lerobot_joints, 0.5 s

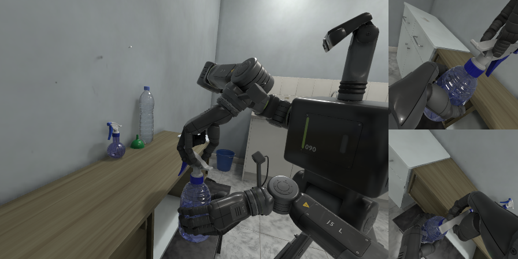R joints 117 19 -97 99 76 -97 104, 503 -54 206, 0 0 -100, 89 -45 -1, 6, tips -1 37 121, 23 49 121, 6 67 126, -9 41 57, -21 40 52. L joints 52 24 -74 115 -9 -65 142, 504 -67 78, 43 -82 -39, -89 -46 0, 66, tips 15 -6 124, 21 -85 126, 4 -88 126, -12 -92 121, -27 -90 109. Torso joints 260. Camera 711 301 385, -46 -86 -24, -89 45 7
{"right_j1.pos": 117.0, "right_j2.pos": 19.4, "right_j3.pos": -97.2, "right_j4.pos": 99.3, "right_j5.pos": 76.0, "right_j6.pos": -96.6, "right_j7.pos": 103.6, "right_grip.pos": 7, "right_thumb_x.pos": -1.1, "right_thumb_y.pos": 36.6, "right_thumb_z.pos": 120.7, "right_index_x.pos": 23.0, "right_index_y.pos": 48.9, "right_index_z.pos": 121.5, "right_middle_x.pos": 6.4, "right_middle_y.pos": 67.0, "right_middle_z.pos": 125.7, "right_ring_x.pos": -9.5, "right_ring_y.pos": 40.6, "right_ring_z.pos": 57.3, "right_little_x.pos": -21.1, "right_little_y.pos": 39.8, "right_little_z.pos": 52.2, "left_j1.pos": 52.1, "left_j2.pos": 24.4, "left_j3.pos": -73.5, "left_j4.pos": 115.2, "left_j5.pos": -9.3, "left_j6.pos": -64.7, "left_j7.pos": 142.3, "left_grip.pos": 68, "left_thumb_x.pos": 14.7, "left_thumb_y.pos": -5.8, "left_thumb_z.pos": 123.9, "left_index_x.pos": 21.1, "left_index_y.pos": -85.0, "left_index_z.pos": 125.6, "left_middle_x.pos": 3.9, "left_middle_y.pos": -88.1, "left_middle_z.pos": 125.5, "left_ring_x.pos": -12.4, "left_ring_y.pos": -91.8, "left_ring_z.pos": 121.4, "left_little_x.pos": -26.8, "left_little_y.pos": -90.0, "left_little_z.pos": 108.9, "t1.pos": 260.2}

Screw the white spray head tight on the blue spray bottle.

{"right_j1.pos": 117.2, "right_j2.pos": 19.4, "right_j3.pos": -97.5, "right_j4.pos": 99.3, "right_j5.pos": 76.1, "right_j6.pos": -96.4, "right_j7.pos": 103.7, "right_grip.pos": 0, "right_thumb_x.pos": 29.0, "right_thumb_y.pos": 71.5, "right_thumb_z.pos": 102.6, "right_index_x.pos": 20.9, "right_index_y.pos": 44.1, "right_index_z.pos": 119.1, "right_middle_x.pos": 4.5, "right_middle_y.pos": 40.7, "right_middle_z.pos": 112.7, "right_ring_x.pos": -10.3, "right_ring_y.pos": 42.5, "right_ring_z.pos": 55.9, "right_little_x.pos": -21.2, "right_little_y.pos": 41.1, "right_little_z.pos": 51.0, "left_j1.pos": 52.2, "left_j2.pos": 24.7, "left_j3.pos": -73.5, "left_j4.pos": 115.5, "left_j5.pos": -9.0, "left_j6.pos": -64.6, "left_j7.pos": 142.2, "left_grip.pos": 52, "left_thumb_x.pos": 17.7, "left_thumb_y.pos": -51.1, "left_thumb_z.pos": 114.1, "left_index_x.pos": 20.2, "left_index_y.pos": -63.8, "left_index_z.pos": 122.6, "left_middle_x.pos": 4.1, "left_middle_y.pos": -75.1, "left_middle_z.pos": 123.3, "left_ring_x.pos": -13.3, "left_ring_y.pos": -86.7, "left_ring_z.pos": 121.5, "left_little_x.pos": -28.8, "left_little_y.pos": -89.2, "left_little_z.pos": 109.8, "t1.pos": 259.9}
